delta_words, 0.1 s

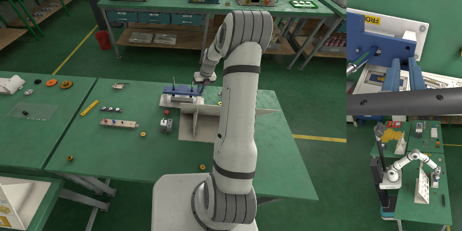R 161 630 652, -8 100 3, 98 7 16, 13. Base. Head -2 53. Camera 764, 0 80 60, 100 0 0

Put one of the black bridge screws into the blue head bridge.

R right 1 down 4 tipaway 2 ccw 25 open 10 B500500500 E501500
